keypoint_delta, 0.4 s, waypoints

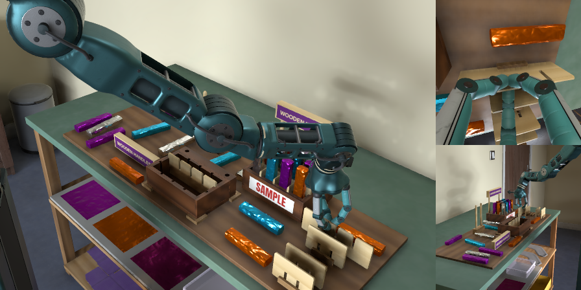R 282 754 834, 18 97 -19, 24 -23 -94, 2, tips 0 -8 150, 6 3 152, -12 7 153. Base. Camera 834, 1 55 84, 100 -2 0

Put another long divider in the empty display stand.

R500480500501499496499501504t500508496i485491490m518490489 B500500500
